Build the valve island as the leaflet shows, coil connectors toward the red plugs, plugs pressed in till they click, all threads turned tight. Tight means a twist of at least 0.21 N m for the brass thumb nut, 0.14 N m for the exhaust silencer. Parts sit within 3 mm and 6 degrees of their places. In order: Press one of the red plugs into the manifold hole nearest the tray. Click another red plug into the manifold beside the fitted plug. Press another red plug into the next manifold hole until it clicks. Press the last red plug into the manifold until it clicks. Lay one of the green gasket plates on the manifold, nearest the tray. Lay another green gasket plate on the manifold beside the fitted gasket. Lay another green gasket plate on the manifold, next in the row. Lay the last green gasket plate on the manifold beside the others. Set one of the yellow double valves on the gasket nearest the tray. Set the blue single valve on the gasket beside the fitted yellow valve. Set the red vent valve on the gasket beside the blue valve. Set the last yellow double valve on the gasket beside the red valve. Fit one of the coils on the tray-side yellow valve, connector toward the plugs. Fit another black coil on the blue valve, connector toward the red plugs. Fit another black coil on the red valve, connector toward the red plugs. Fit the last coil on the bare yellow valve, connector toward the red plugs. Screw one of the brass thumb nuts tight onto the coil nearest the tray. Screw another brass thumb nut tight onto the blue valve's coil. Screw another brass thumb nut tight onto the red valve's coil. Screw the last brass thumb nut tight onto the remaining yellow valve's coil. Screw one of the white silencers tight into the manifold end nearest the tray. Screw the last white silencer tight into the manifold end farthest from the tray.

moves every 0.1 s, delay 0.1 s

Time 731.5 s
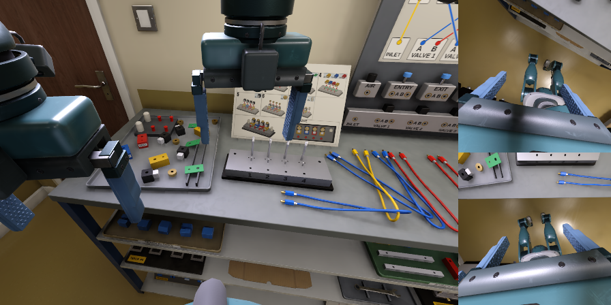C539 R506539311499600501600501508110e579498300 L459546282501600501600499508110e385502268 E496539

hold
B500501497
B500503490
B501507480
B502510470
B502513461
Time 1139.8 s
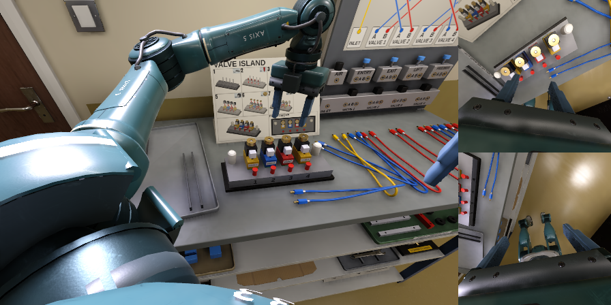C540 R566539277500600501570501428110e604497214 L537561359501600501580499440061e465527351 E546540

hold
hold
hold
hold
hold
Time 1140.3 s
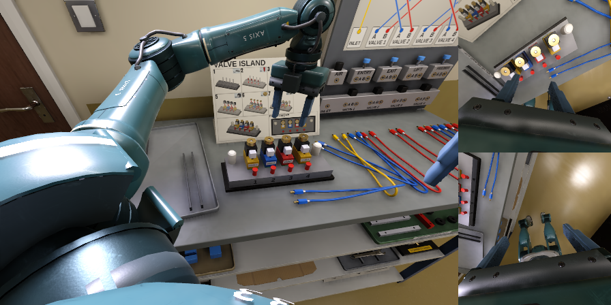C540 R566539277500600501570501428110e605497214 L537561359501600501580499440061e465527351 E546540

done
